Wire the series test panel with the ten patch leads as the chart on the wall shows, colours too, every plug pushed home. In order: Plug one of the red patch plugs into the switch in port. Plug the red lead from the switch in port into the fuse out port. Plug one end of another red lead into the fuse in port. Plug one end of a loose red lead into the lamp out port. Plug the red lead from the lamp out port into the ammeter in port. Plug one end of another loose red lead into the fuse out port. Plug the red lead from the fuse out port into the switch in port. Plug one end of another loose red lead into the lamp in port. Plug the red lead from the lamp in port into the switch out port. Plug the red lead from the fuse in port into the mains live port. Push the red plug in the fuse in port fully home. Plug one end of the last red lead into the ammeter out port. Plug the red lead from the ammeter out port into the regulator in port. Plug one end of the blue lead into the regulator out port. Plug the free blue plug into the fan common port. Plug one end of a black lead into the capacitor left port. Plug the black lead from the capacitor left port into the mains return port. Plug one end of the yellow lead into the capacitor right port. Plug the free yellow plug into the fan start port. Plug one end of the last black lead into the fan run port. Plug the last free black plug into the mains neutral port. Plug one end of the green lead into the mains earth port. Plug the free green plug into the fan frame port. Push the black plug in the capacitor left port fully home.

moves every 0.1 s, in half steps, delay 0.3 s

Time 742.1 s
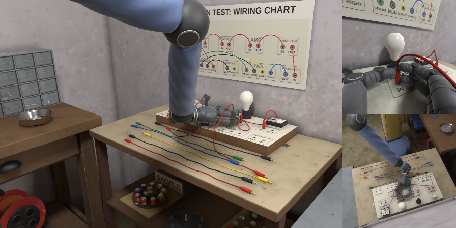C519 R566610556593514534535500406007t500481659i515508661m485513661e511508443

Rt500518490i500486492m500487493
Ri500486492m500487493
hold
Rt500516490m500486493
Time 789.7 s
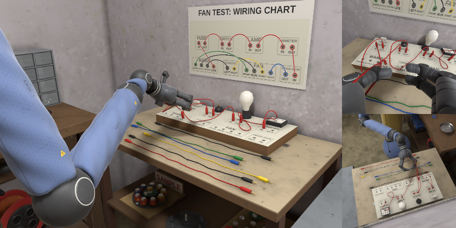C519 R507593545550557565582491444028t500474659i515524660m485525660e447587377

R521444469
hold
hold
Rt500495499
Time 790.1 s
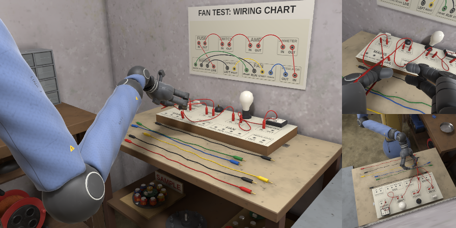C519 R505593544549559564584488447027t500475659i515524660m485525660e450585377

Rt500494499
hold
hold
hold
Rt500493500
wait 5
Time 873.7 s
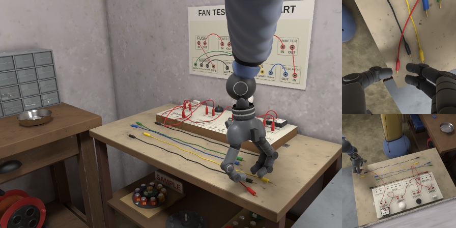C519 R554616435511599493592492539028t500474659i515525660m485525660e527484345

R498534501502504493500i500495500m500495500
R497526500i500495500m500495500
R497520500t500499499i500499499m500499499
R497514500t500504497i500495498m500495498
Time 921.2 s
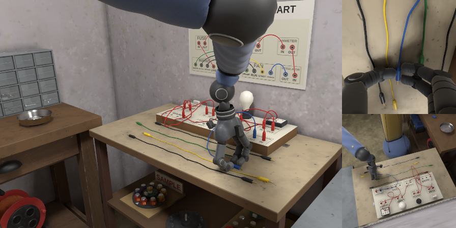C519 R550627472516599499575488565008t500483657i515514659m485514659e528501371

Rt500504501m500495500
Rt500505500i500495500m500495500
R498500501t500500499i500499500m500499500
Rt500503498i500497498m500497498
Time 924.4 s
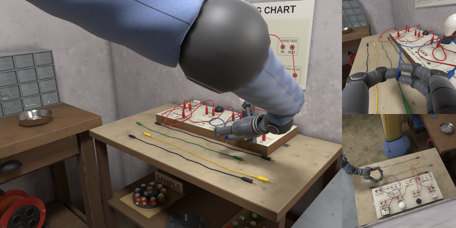C519 R547607498464543583593515533002t500486659i515510660m485511661e517514345

R508484535519554495500t500517489i500486492m500485491e453560466
R514482538519558492500e451572481
R521480540519562489500
R529480541521564485500
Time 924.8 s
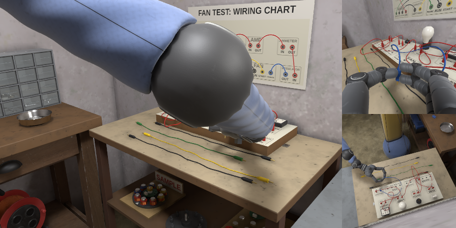C519 R549604505496532595599511501002t500486659i515510660m485511661e509523335

R538484539520562483500
R537496532516554484500e435604562
R532504525511542485500e446586566
R521514516508530488500e457566557
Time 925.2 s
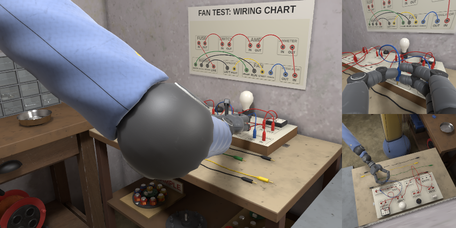C519 R557600515540517590591504459002t500486659i515510660m485511661e496543339

R512520508505518493500e468546543
R504514502502510496500e479528525
R499510498e487516516
R497504500e495508509
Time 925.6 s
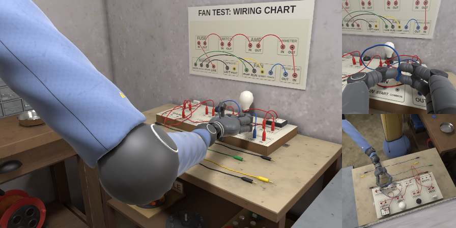C519 R564602518560508580580500440002t500486659i515510660m485511661e488556350

Re498504507
hold
hold
hold
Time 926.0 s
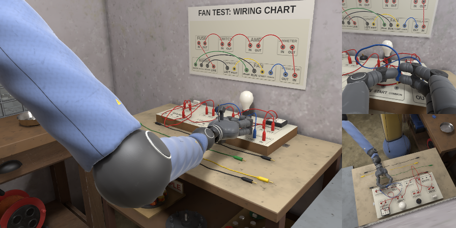C519 R564604518561508579579500438002t500486659i515510660m485511661e486558351

R494506505500502497500
R491514508498502494500
R492514506496500495500
R497506503
R500502506
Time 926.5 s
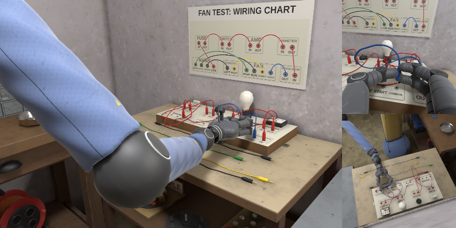C519 R564606519562507578578498438002t500486659i515510660m485511661e485560353

R502498512
R505496522
R505496527
R501490517e507498518
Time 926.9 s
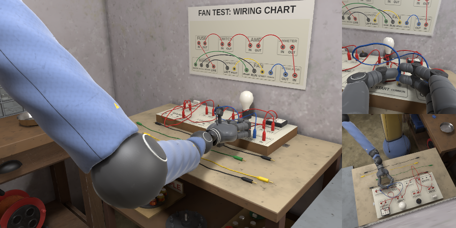C519 R564608521562507578578496438002t500486659i515510660m485511661e484561355

R498484501e511492501
R497482487
R495484481
R494486477
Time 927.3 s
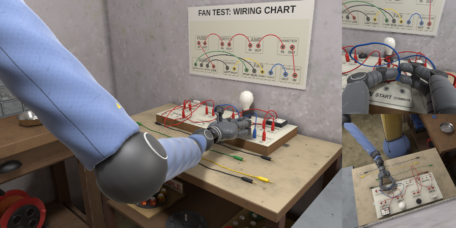C519 R565607525562507578578496438002t500486659i515510660m485511661e485561358

R491490474
R493494482
hold
hold
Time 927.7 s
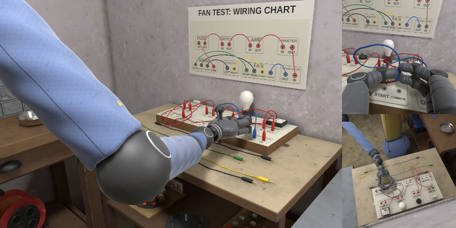C519 R564604520562507578578496438002t500486659i515510660m485511661e486559353

hold
hold
R496502498
R497508497
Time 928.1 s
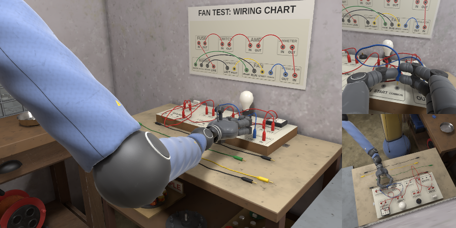C519 R564604519562507578578496438002t500486659i515510660m485511661e486559352

R497508500
R498506501
R500504503
R501502502
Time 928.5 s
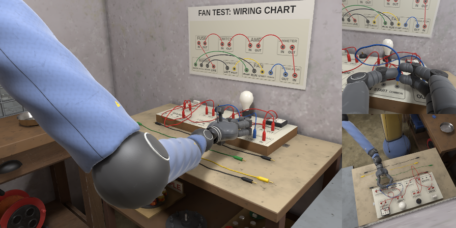C519 R564606519562507578578496438002t500486659i515510660m485511661e485559353

R501502502
R500502503
R498502501
R497500500
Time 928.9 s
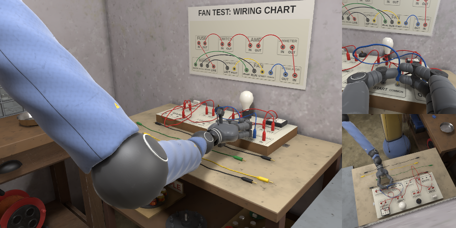C519 R564608519562507578578497438002t500486659i515510660m485511661e485560354

R497500500
R497502500
hold
R497500500
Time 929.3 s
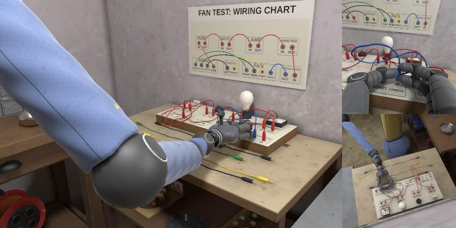C519 R565609520562507578578497438002t500486659i515510661m485511661e484561355

hold
hold
R497504500
R496508498
R496512498497500500500e504498505
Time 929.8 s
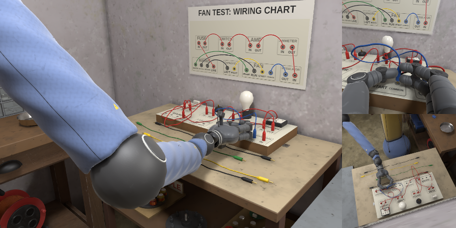C519 R565609520562507578578497438002t500486659i515510661m485511661e484561355

R497512500t500518488i500486491m500484491
R496514498
R496518498
R496518498
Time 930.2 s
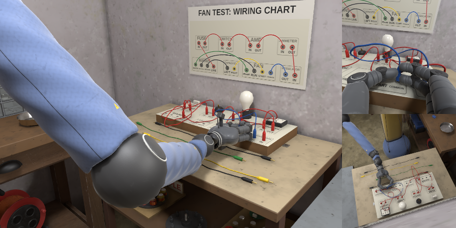C519 R565611520562508578578496438002t500486659i515510661m485511661e485561355

R497514500
R496514498
hold
R496506498
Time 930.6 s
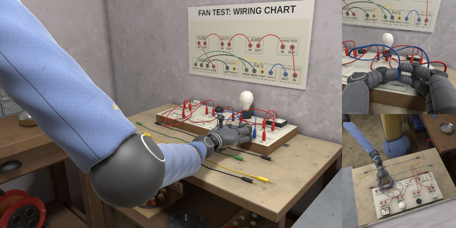C519 R565612520562508578578496438001t500486659i515510661m485511661e484561356

R496500498
hold
hold
Rt500516489i500488492m500486491
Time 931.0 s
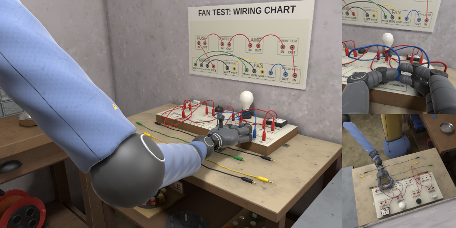C519 R564612520562508578578496438001t500486659i515510660m485511661e484561356

Rt500508494i500496496m500494495
Rt500498499i500505499m500503498
Rt500494500i500508500m500507499
Rt500493500i500509500
Rm500507500
Rt500498500i500502500m500505501
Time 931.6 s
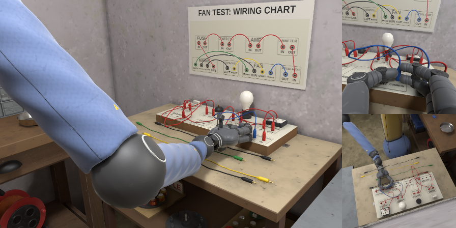C519 R564612520562508578578496438004t500486658i515512659m485513660e484561356

R499498498m500505501
Rt500501500
hold
Rm500501501
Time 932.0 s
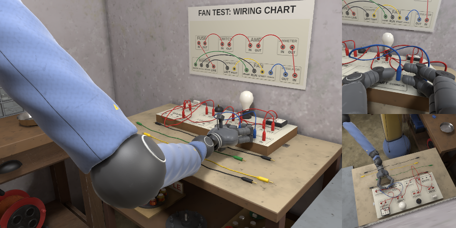C519 R564612520562508578578496438016t500480659i515519660m485518659e484561356

hold
Rm500500501
R493498495
R488496489m500499501
R481492477
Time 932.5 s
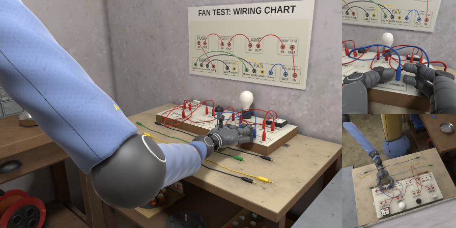C519 R564612520562508578578496438016t500481659i515518660m485520660e484561355

R470484465m500498500e501488460
R464464457495500504500t500493500i500506500m500506500e515468443
R463442456485500513500m500505499e533440428
R463432468481492508500
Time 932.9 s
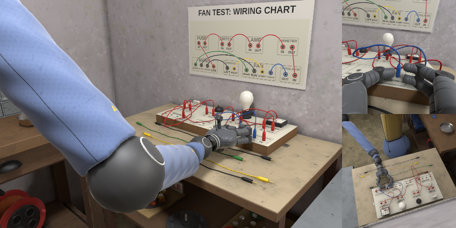C519 R561611515562508578578496438016t500481659i515518660m485519661e484560350

R463438487482476491500t500498500
R460452505484462477500i500501500
R456462519481452469500
R451470526481448461500
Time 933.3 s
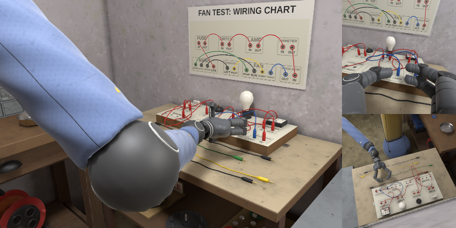C519 R553600508558519579581492442027t500474659i515524660m485524660e489550338

R445474525482448457500e548436501
R442478525484448456500e545442507
R441480526485450455500e540450513
R440480525487450453500
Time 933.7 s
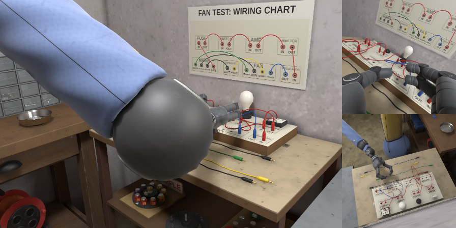C519 R543593512534520592590464475028t500474659i515524660m485524660e500535333

R438482523489452452500
R437484521491452452500
R437484521493452451500
R437486521493454451500
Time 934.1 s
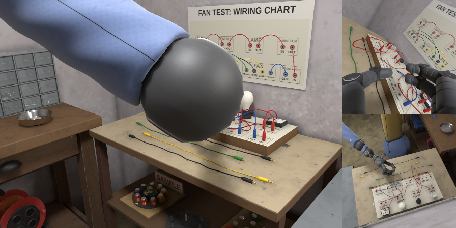C519 R530590518506523597574433511028t500474659i515524660m485524660e508524335

R436488523494454450500
R437488521497452450500
R436490520499452452500
R435492518499452452500e528470552
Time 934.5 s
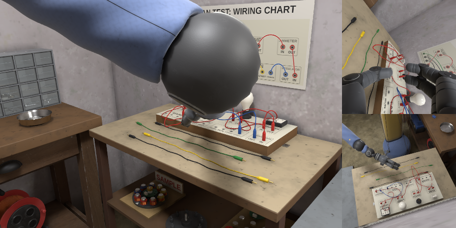C519 R514587523481530593531411535028t500474659i515524660m485524660e515516342

R436494520499452452500
R437494519499452452500
R437496519500450453500
R437498519500450453500
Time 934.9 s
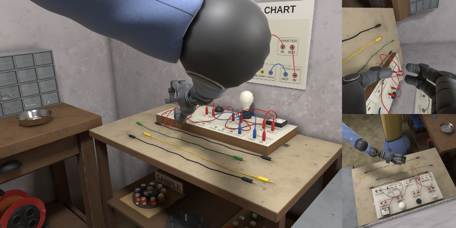C519 R501587526464539585489408538028t500474659i515524660m485524660e519512349

R439502520500450453500
R439504520501448455500
R440506519498448454500
R442510518498448454500e517468598
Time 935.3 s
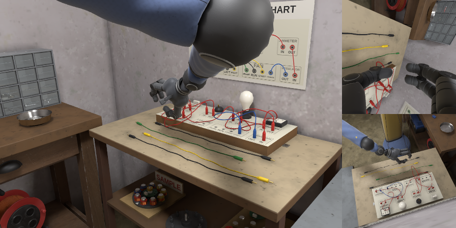C519 R486588530452555568440423521028t500474659i515524660m485524660e525506366

R442514518498446454500
R446516519495448454500
R449520520493448454500
R450526518493450454500
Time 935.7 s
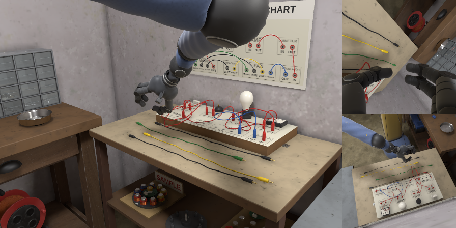C519 R475591533450570551417444495028t500474659i515524660m485524660e527502380

R453532519491450452500
R456538519489450452500
R459544519489452452500e468474639
R467546517488460455500
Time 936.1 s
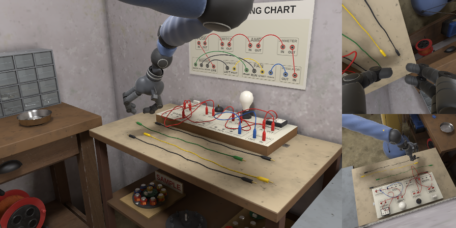C519 R464597536461587531411474462028t500474659i515524660m485524660e528497404

R475544513489468462500
R482540510492476472500
R490532506495486481500
R494522502497492490500
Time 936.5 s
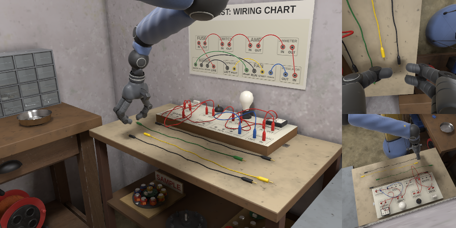C519 R457609540487598514426499432028t500474659i515524660m485524660e519492437

R496512501499496496500
R496506498
R494502500
hold
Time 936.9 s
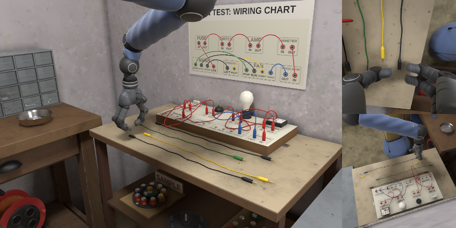C519 R457615540494599511432504426028t500474659i515524660m485524660e515493445

hold
R497498500
hold
hold
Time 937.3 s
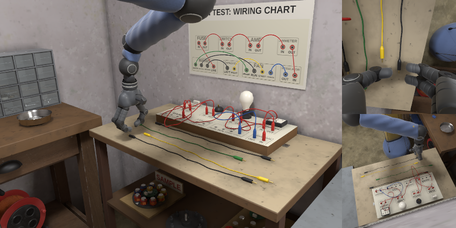C519 R456616541494599511432504426028t500474659i515524660m485524660e515493445

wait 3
R497498500
hold
hold
R499518498499498498500t500505500i500496500m500496500
R499536496i500495500m500495500
R497536497t500505500i500495500m500495500
R500526500t500503500i500495500m500495500
R499520498t500503500
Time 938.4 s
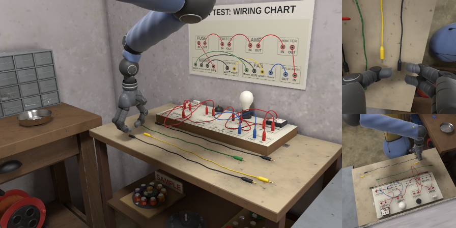C519 R456619540495599510433504426024t500476659i515523660m485523660e514496446

R499516498t500503500
R498512501t500502498i500497499m500497499
R498508501t500501500i500499500m500499500
Rt500502498i500497499m500497499
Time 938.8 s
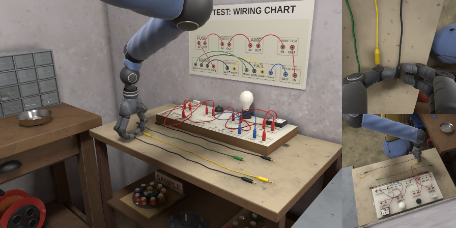C519 R457625540495599510433504426014t500480659i515517660m485517660e513499446

Rt500505498i500495499m500495498
R499502498t500510495i500492497m500492496
Rt500514492i500488495m500488494
Rm500489495
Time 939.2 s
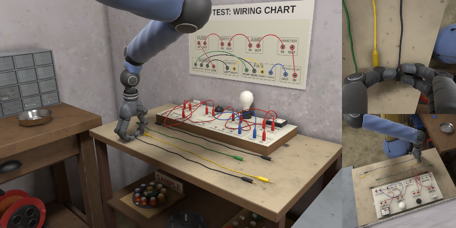C519 R457627540495599510433504426010t500483658i515515659m485515659e513500446

R497500500t500513493i500490496m500488495
Rt500514492i500489495
Rm500487494
Rt500515492i500488495
